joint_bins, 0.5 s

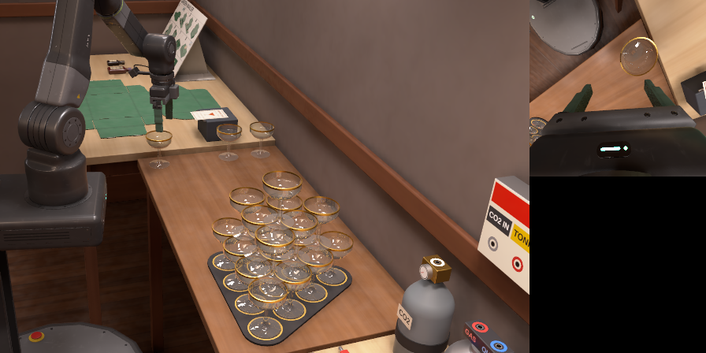R joints -58 31 103 -3 46 78, 336 306 172, 3 -2 -100, 30 95 -1, 96. Torso joints 483. Base. Camera 288 -1489 908, 18 87 -45, 98 -17 6

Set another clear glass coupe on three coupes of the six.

113 152 113 135 120 139 222 128 128 128 128
